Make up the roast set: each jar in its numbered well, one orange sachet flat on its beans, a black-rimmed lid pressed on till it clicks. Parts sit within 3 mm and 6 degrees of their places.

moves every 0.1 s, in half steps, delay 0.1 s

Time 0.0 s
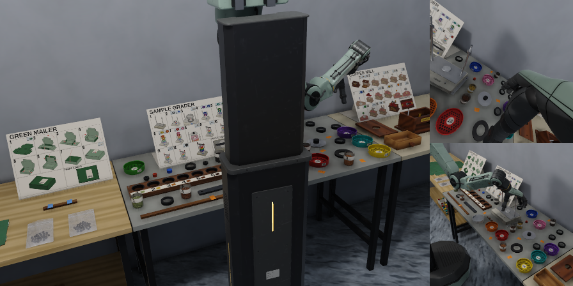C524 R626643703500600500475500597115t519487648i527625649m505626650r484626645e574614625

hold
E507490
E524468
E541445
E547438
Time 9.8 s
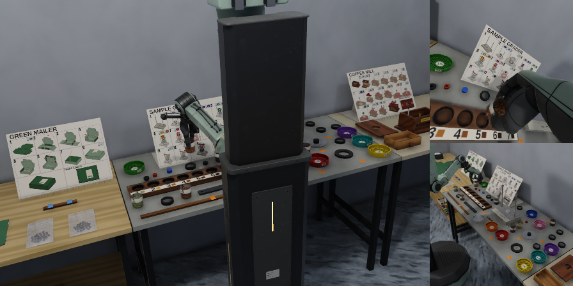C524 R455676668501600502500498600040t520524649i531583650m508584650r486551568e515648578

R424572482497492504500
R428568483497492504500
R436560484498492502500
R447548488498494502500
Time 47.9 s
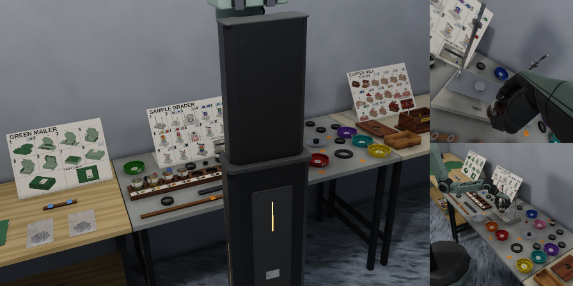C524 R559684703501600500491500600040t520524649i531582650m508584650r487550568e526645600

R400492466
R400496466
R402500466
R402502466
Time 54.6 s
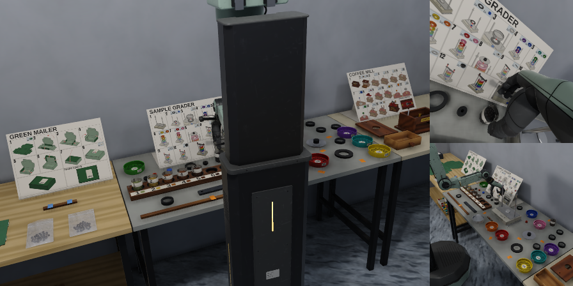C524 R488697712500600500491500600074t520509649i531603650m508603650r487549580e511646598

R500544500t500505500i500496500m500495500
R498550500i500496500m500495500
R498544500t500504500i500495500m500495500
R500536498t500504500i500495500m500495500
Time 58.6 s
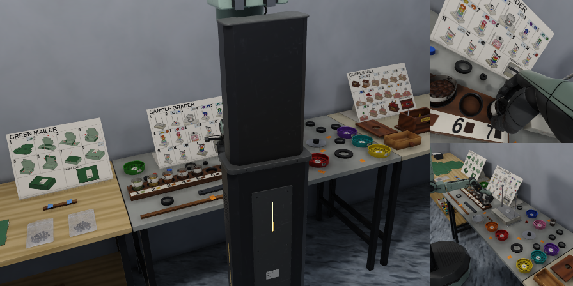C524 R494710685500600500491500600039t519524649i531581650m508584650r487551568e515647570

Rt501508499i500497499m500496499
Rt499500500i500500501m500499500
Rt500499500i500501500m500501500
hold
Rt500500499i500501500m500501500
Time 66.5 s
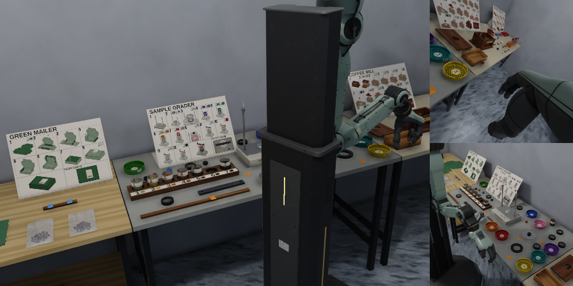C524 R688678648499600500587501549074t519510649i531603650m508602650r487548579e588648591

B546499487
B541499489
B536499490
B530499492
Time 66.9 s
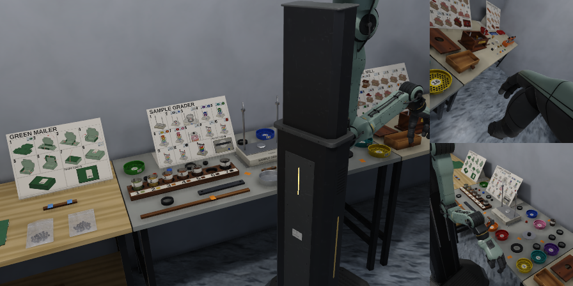C524 R708678656499600500589501545074t519510649i531603650m508602650r487548579e608648607

B525499495
B519500497
B512500498
B505500498
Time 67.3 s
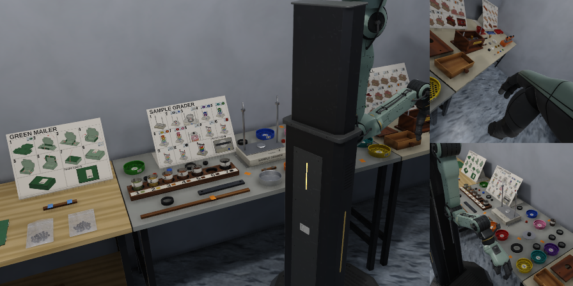C524 R715678660499600500590501544074t519510649i531603650m509602650r487548579e614648611

B502500501
B501500507
B502500513
B504500519
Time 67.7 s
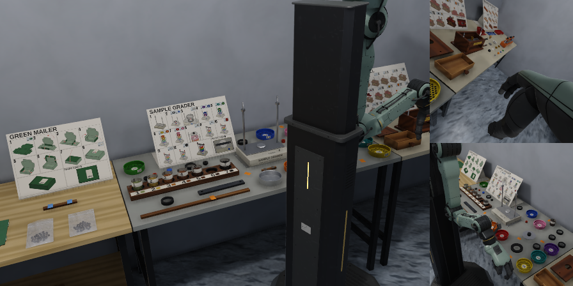C524 R715677662500600500589500545074t519510649i531603650m508602650r487548579e615648612

B506500525
R499500502 B506500531
B507500536
B508500542
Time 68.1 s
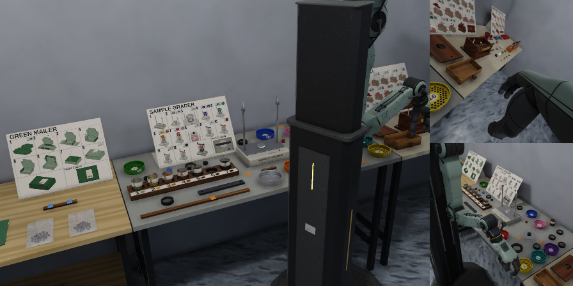C524 R711677674500600500585500553074t519510649i531603650m508602650r487548579e616648615

B510500546
B511500550
B511500554
R499500501 B512500558
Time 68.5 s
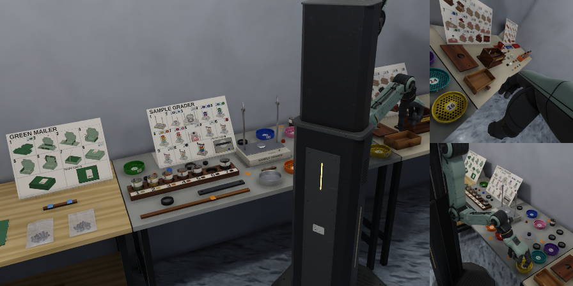C524 R703677690500600500577500564074t519510649i531603650m508602650r487548579e617648618

B513500561
B513500564
B514501566
B514501568
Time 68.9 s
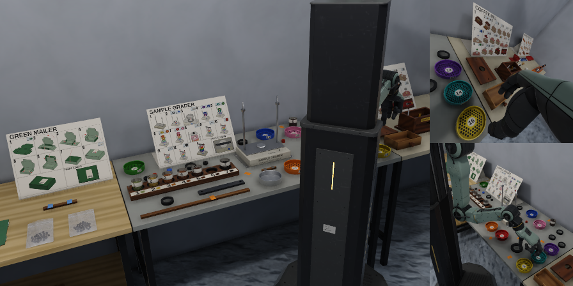C524 R689677711500600500563500577074t519510649i531603650m508602650r487548579e618648624

B514501569
B514501568
B515501568
B515501568
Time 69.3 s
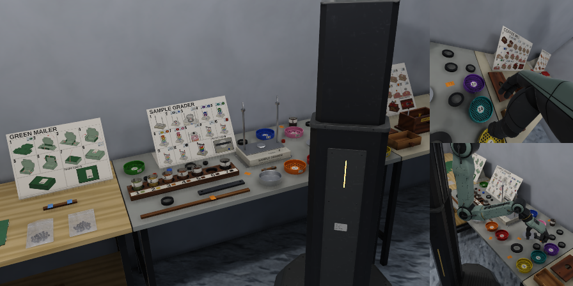C524 R669677730500600500546500589074t519510649i531603650m508602650r487548579e618648631

B514501567
B514501565
B513501563
R500500500 B512501560
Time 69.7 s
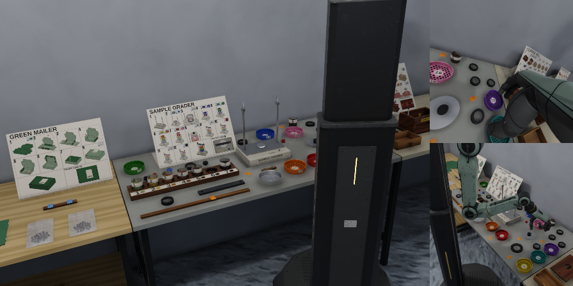C524 R646677745500600500527500596074t519510649i531603650m508602650r487548579e616648637

B512501556
B512500552
B510500548
B509500545
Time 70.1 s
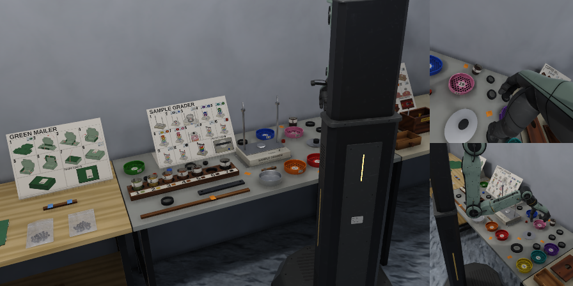C524 R625677754500600500510500599074t519510649i531603650m508602650r487548579e614648642

B508500540
B507500534
B506500528
R502500500 B505500522
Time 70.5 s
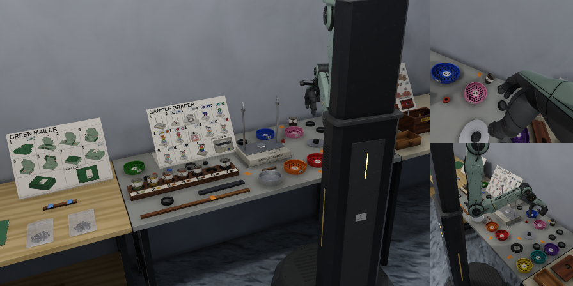C524 R610677757500600500498500600074t519510649i531603650m509602650r487548579e612648645

B504500517
B503500511
hold
hold
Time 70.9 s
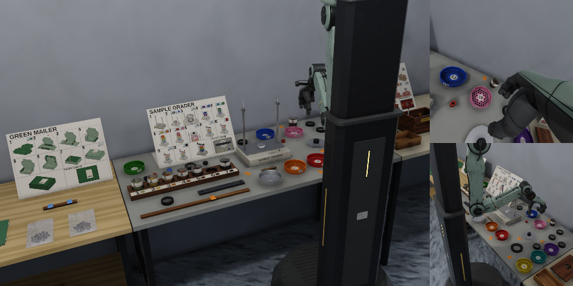C524 R604677758500600500494500600074t519510649i531603650m508602650r487548579e611648647

hold
R500502500 B500500500
R500514500e500514500
R500530500e500532500
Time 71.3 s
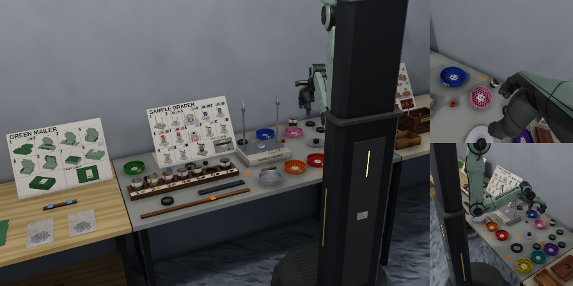C524 R604678758500600500494500600074t519510649i531603650m508602650r487548579e611648647

R500544500e500542500
R500550500e500542498
R500550500e501540496
R500542500e500540498
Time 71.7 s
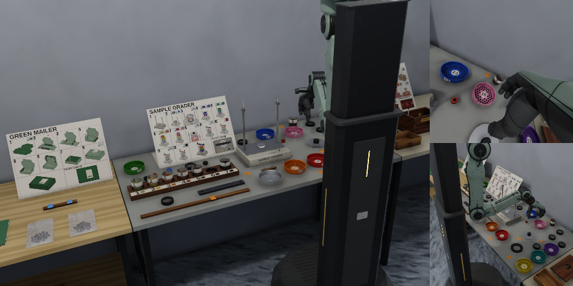C524 R604688758500600499494501600074t519510649i531603650m508602650r487548579e611656647

R500536500e500540500
R500526500e499540504
R500512500e499524504
hold
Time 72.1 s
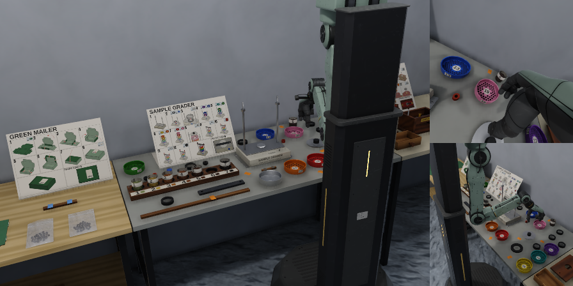C524 R604695758500600500494500600074t519510649i531603650m508602650r487548579e611664647

hold
hold
hold
E502500
E518500
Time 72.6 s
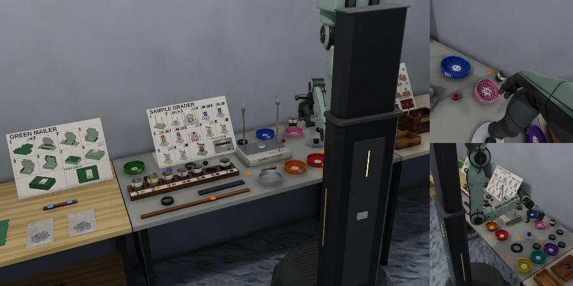C524 R604695758500600500494500600074t519510649i531603650m508602650r487548579e611665647

E548500
E582500
E608500
E618500
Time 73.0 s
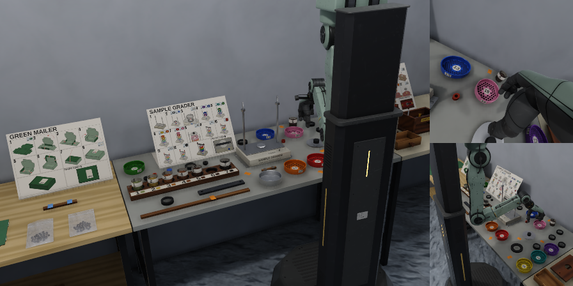C524 R604695758500600500494500600074t519510649i531603650m508602650r487548579e611665647

E611500
E587500
E553500
hold
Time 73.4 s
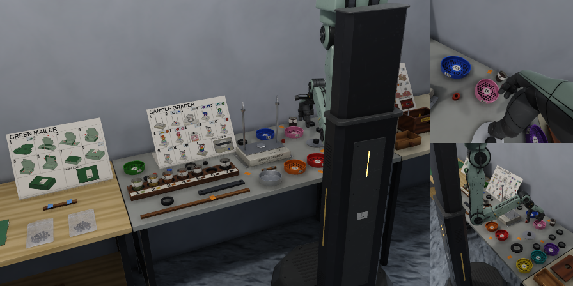C524 R604695758500600500494500600074t519510649i531603650m508602650r487548579e611665647

hold
hold
hold
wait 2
R498500517500508500500
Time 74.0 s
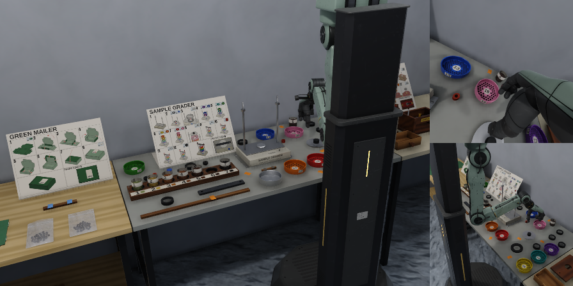C524 R604695758500600500494500600074t519510649i531603650m508602650r487548579e611665647

R494498535500518500500
R490500556500524500500
R490504571500530500500
R489504580500534500500
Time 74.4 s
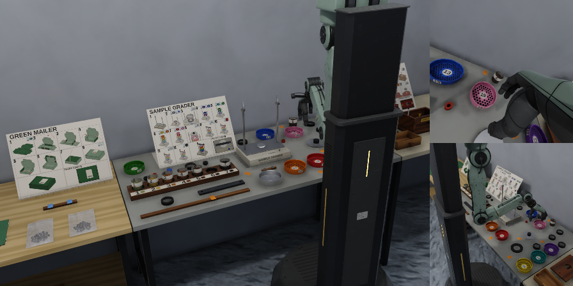C524 R603695765500600499505501600074t519510649i531603650m508602650r487548579e611665654

R487504584502536499500
R487504584502534499500
R486504582502534499500
R486504580502536499500
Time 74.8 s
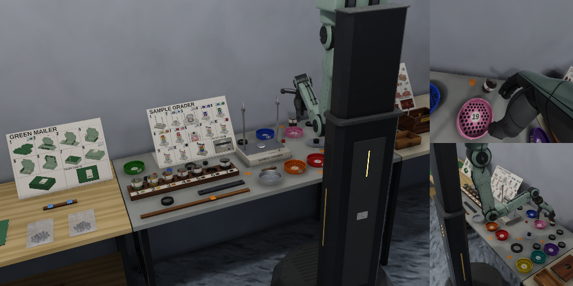C524 R600697784500600499532501595074t519510649i531603650m508602650r487548579e608664672

R488504575502534499500
R492502567502530499500
R492502557502526499500
R495502542503520500500
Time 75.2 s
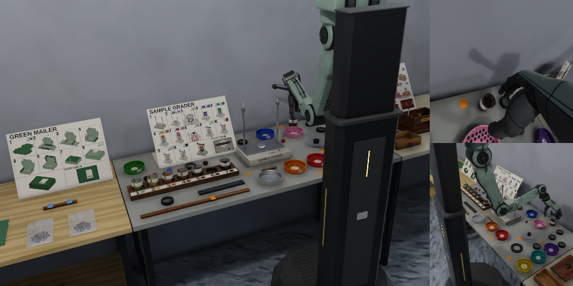C524 R598697800500600499555501584074t519510649i531603650m508602650r487548579e603658691

R497500528503514500500
R498498514
R498498504500502500500
hold
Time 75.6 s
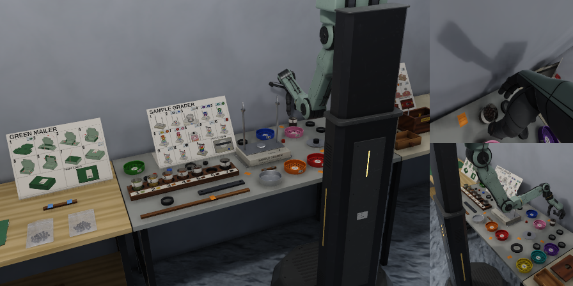C524 R597698807500600500564500577074t519510649i531603650m508602650r487548579e600654698

hold
R498522501t500502500i500498500m500498500
R497544502t500506500i500495500m500495500
R498550501
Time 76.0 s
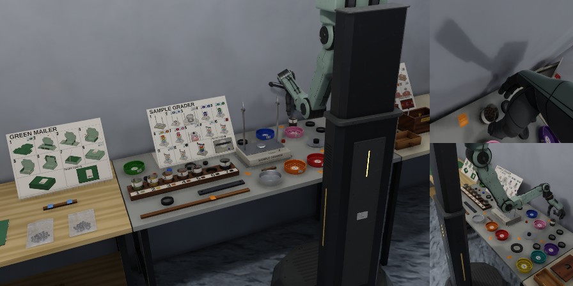C524 R596699807500600500564500577073t519510649i531602650m508602650r487548579e600654699

R500546500t500505500i500495500m500495500
R500538500t500504500i500495500m500495500
R500528500t500504500i500495500m500495500
R500518500t500504500i500495500m500495500
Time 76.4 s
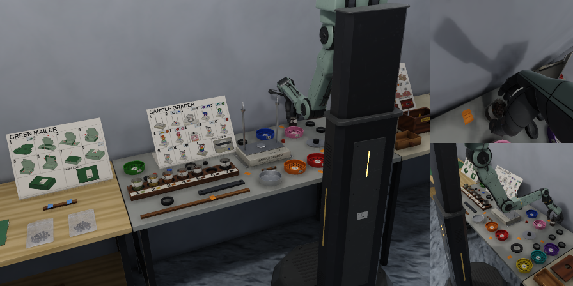C524 R596710808500600500564500577060t519516649i531596650m508595650r487548579e600655698

R500510500t500504500i500495500m500495500
R500504497t500504500i500495500m500495500
Rt500504500i500495500m500495500
R500500500t500504500i500495500m500495500
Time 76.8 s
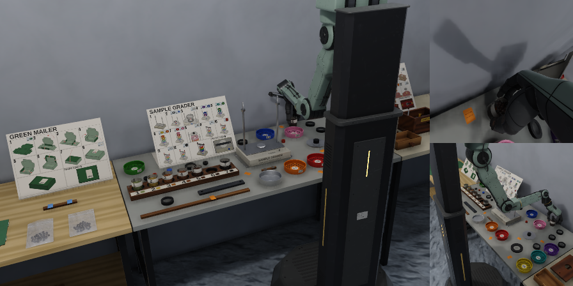C524 R596712808500600500564500577049t520521649i531589650m508589650r487548579e600655698

Rt500504500i500495500m500495500
Rt500499500i500495500m500499500
Rt500501500i500499500m500499500
R499496498t500507499i499498499m500496499
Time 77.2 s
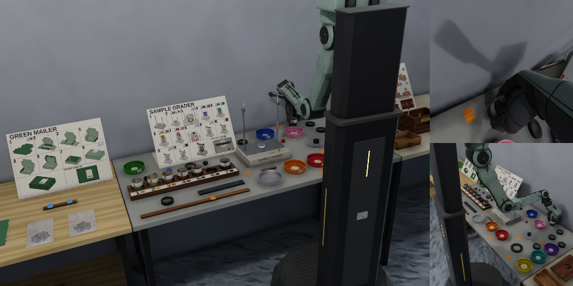C524 R596712808500600500564500577043t519522649i531583650m508585650r487548579e600655698

R496478495500498500500t501514498i499496499m500494498r500500497
R490454487500494500500t501517497i499493498m499492497r500500496
R475438471498490501500
R461432454497486502500t501516497i499492498m500491497r500500497
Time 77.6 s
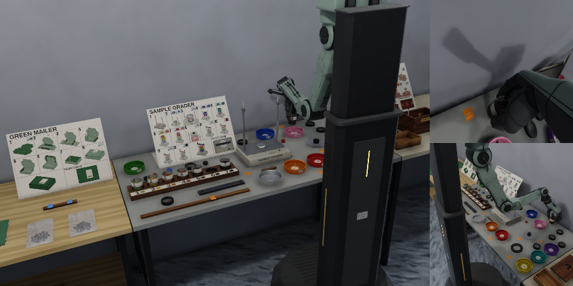C524 R594706806500600500562500579040t520524649i531583650m508584650r487548576e600655696

R451432444494482502500r500500497
R445432439492478503500m500492498r500500497
R439438439492478503500r500501497
R436442438492480503500
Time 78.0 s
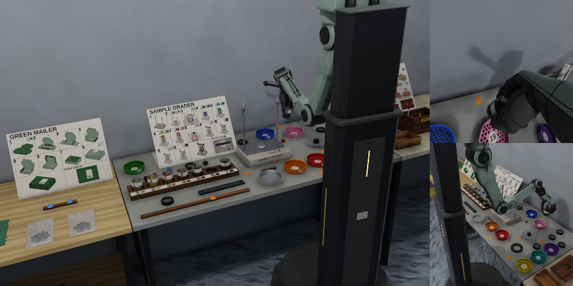C524 R583690793498600497550503587040t520524649i531583650m508584650r487549572e599658689

R428446437491480505500r500501497
R425452437491480505500
R421460438492480503500t500516497r500501498
R418466437493480501500
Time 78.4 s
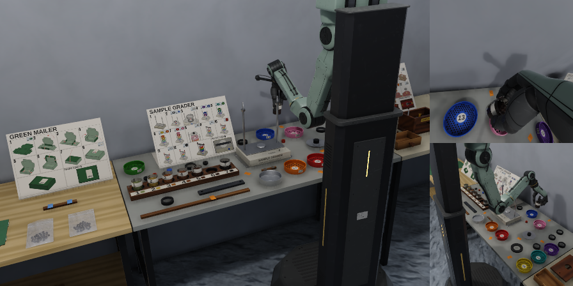C524 R567679779497600492536508593040t520524649i531583650m508584650r487550569e596659685

R415472440493482501500r500502499
R410480441494484502500
R409488439497484502500
R409492439497484502500
